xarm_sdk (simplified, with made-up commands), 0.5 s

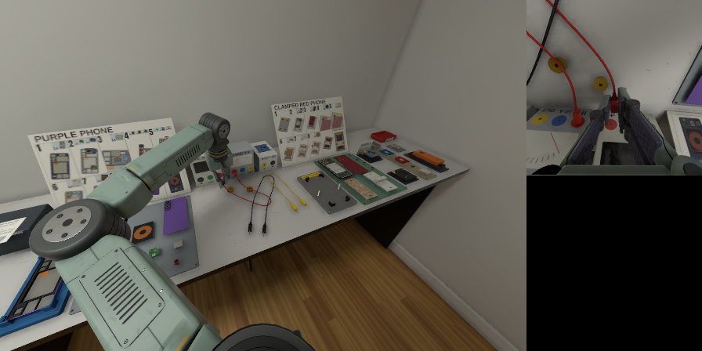R 786 167 880, 18 8 -98, -47 88 -1, 11. Base. Camera 243 0 1320, 80 0 -61, 1 -100 0
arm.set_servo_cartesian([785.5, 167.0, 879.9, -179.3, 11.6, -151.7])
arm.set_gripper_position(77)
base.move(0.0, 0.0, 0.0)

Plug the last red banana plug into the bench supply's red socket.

arm.set_servo_cartesian([800.2, 173.1, 875.7, -179.7, 12.5, -157.0])
arm.set_gripper_position(0)
